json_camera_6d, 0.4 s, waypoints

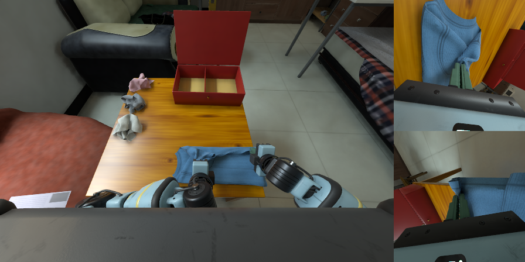R 247 87 577, 0 -18 98, -2 98 18, 3. L 12 135 517, 1 -16 99, 1 -99 -16, 2. Base. Head 0 58. Camera 1105, 0 -53 -85
{"right": {"position": [0.247, 0.087, 0.577], "rotation": [1.000, 0.015, 0.000, -0.015, 0.983, 0.184], "gripper": 0.003}, "left": {"position": [0.012, 0.135, 0.517], "rotation": [-1.000, -0.012, 0.011, 0.010, -0.987, -0.163], "gripper": 0.002}, "base": [0.000, 0.000, 0.000], "head": [-0.001, 1.014]}

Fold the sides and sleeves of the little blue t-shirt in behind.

{"right": {"position": [0.247, 0.092, 0.581], "rotation": [1.000, 0.015, 0.001, -0.015, 0.975, 0.222], "gripper": 0.001}, "left": {"position": [0.012, 0.151, 0.528], "rotation": [-1.000, -0.012, 0.010, 0.009, -0.978, -0.209], "gripper": 0.001}, "base": [0.000, 0.000, 0.000], "head": [0.000, 1.014]}
